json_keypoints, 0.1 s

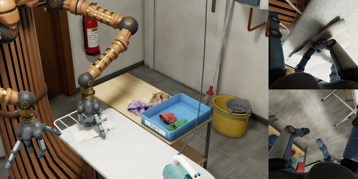R 348 -507 997, 0 0 -100, 95 -31 0, 39, tips 0 -29 179, 146 0 157, 0 30 179, -146 0 157. L 425 -111 895, 1 1 -100, 53 85 1, 0, tips 0 11 172, 131 0 170, 0 -7 167, -130 0 170. Base. Camera 1269 -1575 2124, -32 80 -52, 93 36 -2
{"right": {"points": [347.6, -507.1, 1116.7, 319.7, -498.1, 996.6, 376.3, -516.3, 996.8], "thumb": [0.0, -29.3, 179.2], "index": [145.8, -0.1, 157.5], "middle": [0.0, 29.7, 179.0], "ring": [-145.8, 0.0, 157.4]}, "left": {"points": [423.6, -112.9, 1015.0, 429.9, -103.0, 895.2, 419.3, -119.9, 894.9], "thumb": [0.0, 11.3, 171.9], "index": [130.6, -0.1, 169.9], "middle": [-0.3, -6.6, 166.6], "ring": [-130.0, 0.1, 170.5]}, "base": [0.0, 0.0, 0.000]}

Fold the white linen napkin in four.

{"right": {"points": [347.8, -507.1, 1116.5, 319.8, -498.0, 996.4, 376.4, -516.2, 996.6], "index": [146.1, -0.1, 157.2], "middle": [0.1, 29.6, 179.0], "ring": [-146.1, 0.0, 157.7]}, "left": {"points": [423.7, -112.8, 1015.0, 429.9, -102.9, 895.2, 419.4, -119.9, 894.9], "thumb": [0.0, -3.7, 165.9], "index": [126.9, 0.0, 171.8], "middle": [-0.3, 7.4, 160.6], "ring": [-130.3, 0.1, 170.3]}}
